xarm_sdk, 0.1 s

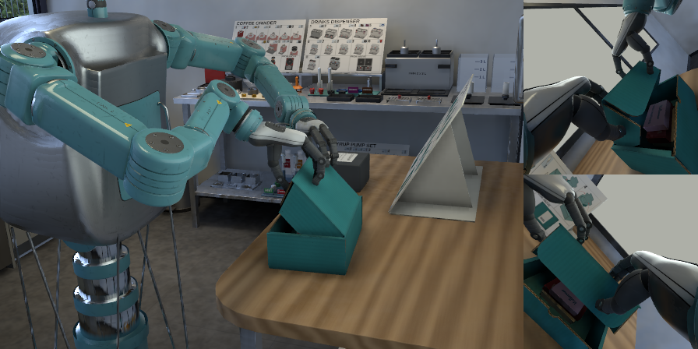R 470 16 158, 26 5 -96, 95 18 27, 44, tips 15 17 124, 21 77 125, 5 77 125. L 485 151 145, 38 -48 -79, -49 62 -62, 47, tips 14 -16 124, 21 -78 125, 4 -79 125. Base. Camera 759 -1071 539, -31 90 -31, 95 31 -5
right.set_servo_cartesian([469.5, 16.5, 157.6, 164.6, -0.2, 100.6])
right.set_gripper_position(391)
right.move_thumb(15.1, 17.5, 124.5)
right.move_index(20.8, 76.7, 125.5)
right.move_middle(4.5, 76.6, 125.0)
left.set_servo_cartesian([485.0, 150.8, 145.3, -141.8, 0.2, -141.7])
left.set_gripper_position(418)
left.move_thumb(14.2, -16.2, 124.2)
left.move_index(21.0, -77.8, 124.8)
left.move_middle(4.3, -79.1, 124.6)
base.move(0.0, 0.0, 0.0)

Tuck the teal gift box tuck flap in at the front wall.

right.set_servo_cartesian([469.4, 16.5, 155.6, 164.9, -0.1, 100.7])
right.set_gripper_position(247)
right.move_thumb(15.0, 24.5, 123.5)
right.move_index(20.8, 71.7, 124.5)
right.move_middle(4.5, 75.3, 125.0)
left.set_servo_cartesian([485.3, 150.4, 144.9, -141.8, 0.2, -141.7])
left.set_gripper_position(394)
left.move_thumb(15.2, -19.2, 124.2)
left.move_index(21.0, -77.6, 124.7)
left.move_middle(4.3, -78.8, 124.3)
base.move(0.1, 0.0, 0.0)
